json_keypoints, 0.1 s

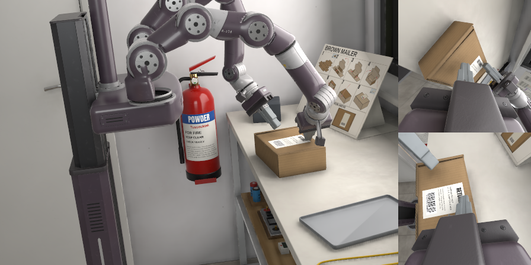R 528 -41 94, 0 72 -70, 100 6 7, 0. L 452 66 107, 48 -42 -77, 57 -52 64, 0. Base. Camera 56 -1713 676, 8 95 -30, 99 -11 -10
{"right": {"points": [527.3, -127.5, 177.7, 517.7, -42.0, 93.4, 537.6, -40.8, 94.7]}, "left": {"points": [394.1, 117.0, 198.8, 457.8, 61.2, 113.3, 446.5, 71.5, 100.4]}, "base": [0.0, 0.0, 0.000]}

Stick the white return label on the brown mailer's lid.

{"right": {"points": [526.3, -126.7, 172.2, 516.1, -41.8, 87.4, 536.0, -40.6, 88.6]}, "left": {"points": [398.4, 120.6, 185.2, 460.4, 62.0, 100.2, 449.1, 72.7, 87.0]}}
